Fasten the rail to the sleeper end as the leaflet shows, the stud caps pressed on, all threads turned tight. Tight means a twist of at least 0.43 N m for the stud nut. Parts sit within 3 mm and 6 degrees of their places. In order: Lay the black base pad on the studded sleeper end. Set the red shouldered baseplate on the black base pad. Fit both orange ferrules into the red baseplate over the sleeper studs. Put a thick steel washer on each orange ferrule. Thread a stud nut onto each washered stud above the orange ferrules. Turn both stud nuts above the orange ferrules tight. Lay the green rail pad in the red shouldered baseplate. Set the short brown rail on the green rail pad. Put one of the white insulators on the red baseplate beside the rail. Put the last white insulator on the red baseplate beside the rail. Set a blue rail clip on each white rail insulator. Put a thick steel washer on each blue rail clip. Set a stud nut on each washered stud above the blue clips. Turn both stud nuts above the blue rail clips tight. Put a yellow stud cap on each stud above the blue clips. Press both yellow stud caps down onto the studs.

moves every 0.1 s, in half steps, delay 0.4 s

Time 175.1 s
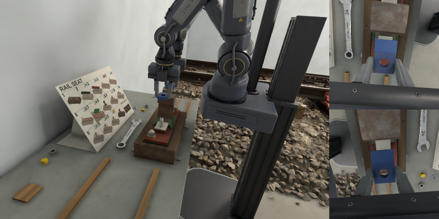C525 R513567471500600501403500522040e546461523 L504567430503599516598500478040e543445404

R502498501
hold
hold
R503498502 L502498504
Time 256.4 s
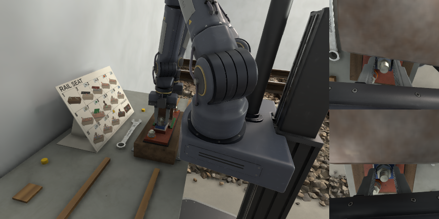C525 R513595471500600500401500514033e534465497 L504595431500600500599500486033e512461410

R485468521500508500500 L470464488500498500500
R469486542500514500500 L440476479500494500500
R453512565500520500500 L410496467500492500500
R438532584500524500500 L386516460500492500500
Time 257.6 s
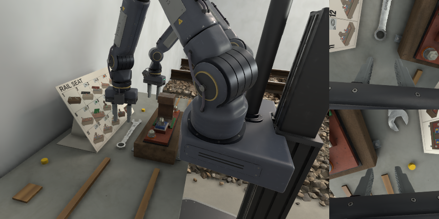C525 R489598505500600500412500547040e537478512 L460590415501600501600499498040e486462389

R485546521 L377530456502490501500
R494528506 L376532453501490503500
L378534457499492502500
R501500498 L391540460500492500500
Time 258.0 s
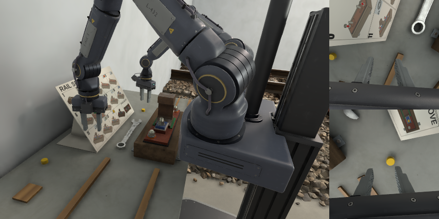C525 R478611520501600499420501560040e531494517 L433597406501600500600499504040e471474382

L405552467502492501500
L434552478
L465546488
L488530497
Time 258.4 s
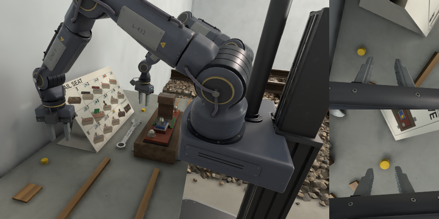C525 R477615520500600500420500560040e529497517 L407605397501600500599499511040e460492376

hold
L502500501
R501500498500502500500
hold
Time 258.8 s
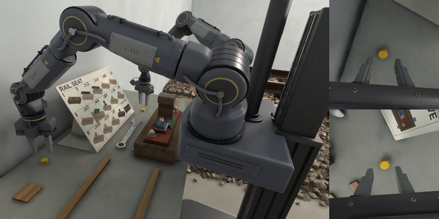C525 R477615520500600500420500560040e529497517 L398615394501600501599499513040e455506375

hold
R500514500 L500514500
R499528502 L500530500499500502500
R499538502 L500540500
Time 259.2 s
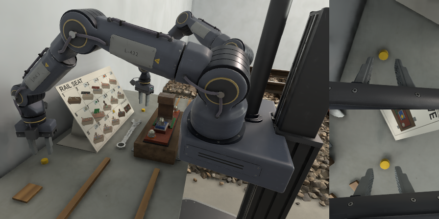C525 R477615520500600500421500561040e529497517 L398615394500600501599500513040e455506375

R500538500499500502500 L501538498
R501532498 L501530498
R501524498 L501522498
R501512498 L500510500
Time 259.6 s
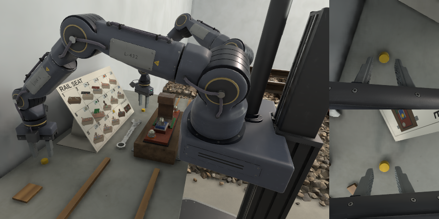C525 R477620521500600500421500561040e527501517 L398621394500600500599500513040e455510376

L503504499
hold
R501496498502500501460 L503498499500500500460
L501498498
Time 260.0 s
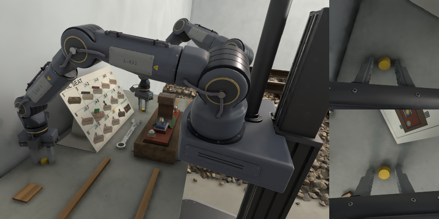C525 R477626521500600499421500561040e526506518 L397626394500600500599500513040e454515376

hold
hold
hold
hold
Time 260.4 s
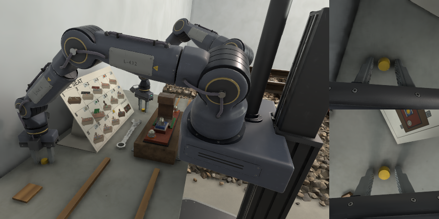C525 R477625521499600500421499561038e526505517 L398626394500600500599500513040e454515376

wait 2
R502486501 L503484499
R503470499 L503468499
R503458495 L504454500
R506452490498498499500 L514448504
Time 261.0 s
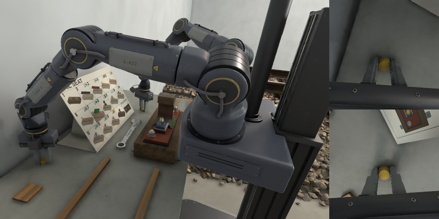C525 R477625521499600500421499561022e526505517 L398626394500600500599500513022e454515376

R516438477 L538436512
R532424461 L564428521498500499500
R546416437500498500500 L591430531
R556422424500496500500e535416474 L608444534e548406530
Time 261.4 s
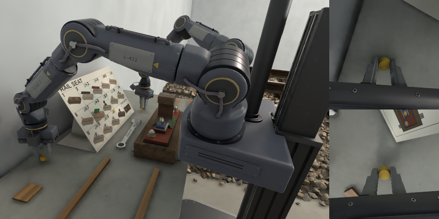C525 R477619520499600500421499561022e528499517 L398619394499600500599501513022e455507376

R561426418500496500500 L615452539e553416533
R563428414498496499500 L619454539e557422533
R564430413499496497500 L619456539
R565430411499496497500 L619456539
